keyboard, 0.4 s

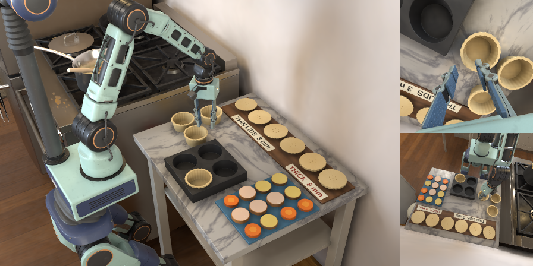R -21 1050 1411, 0 100 -1, -96 0 28, 40. Base. Camera 1941, -3 62 79, 100 4 0

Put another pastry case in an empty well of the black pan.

> d10 w90
